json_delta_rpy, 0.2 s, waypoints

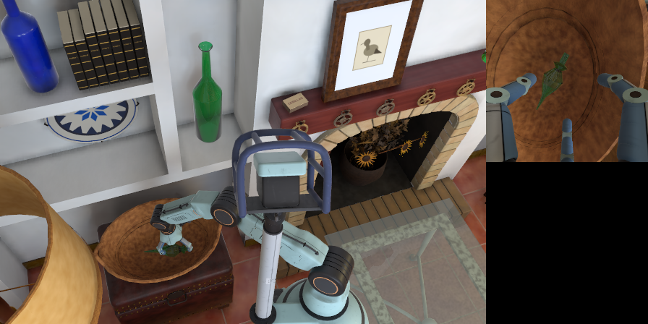R 249 527 164, 4 -12 -99, -100 -5 -3, 105, tips 0 -61 147, 52 31 147, -52 30 147. Camera -606 351 2007, 56 -5 -83, -4 -100 3

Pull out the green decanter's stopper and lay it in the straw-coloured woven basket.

{"arm": {"position": {"x": -11.9, "y": -17.5, "z": 64.2}, "rotation": {"roll": -0.4, "pitch": 0.3, "yaw": -0.1}, "thumb": {"thumb_x": 0.0, "thumb_y": 0.3, "thumb_z": 0.0}, "index": {"index_x": 0.0, "index_y": 0.1, "index_z": -0.4}, "middle": {"middle_x": 0.0, "middle_y": 0.3, "middle_z": -0.4}}}
